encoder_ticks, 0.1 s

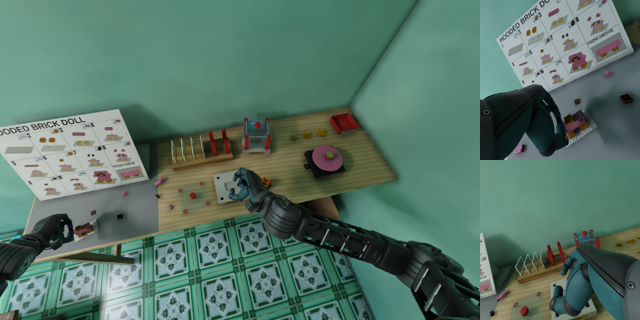R joints 16 40 -51 128 -3 -60 112, 471 -44 920, 31 67 -67, 91 -42 0, 13, tips 18 27 106, 18 67 108, 7 43 74, -10 40 66. L joints -13 73 -12 99 41 -38 46, 477 526 808, 2 -1 -100, -96 -27 -2, 4, tips 18 -33 106, 18 -60 108, 6 -45 63, -10 -43 55. Torso joints 368. Base. Head -13 60. Camera 225 -15 1515, 49 -11 -87, -23 -97 0
2231,2506,1463,3499,2011,1365,3319,13,18,27,106,18,67,108,7,43,74,-10,40,66,1901,2882,1915,3174,2515,1620,2568,4,18,-33,106,18,-60,108,6,-45,63,-10,-43,55,368,0,0,2048,1900,2731

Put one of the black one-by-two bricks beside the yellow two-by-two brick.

2231,2506,1463,3500,2011,1365,3319,13,18,27,106,18,67,108,7,43,74,-10,40,66,1898,2880,1916,3175,2510,1621,2571,0,18,-37,104,19,-55,106,6,-45,63,-10,-43,55,368,0,0,2048,1900,2731
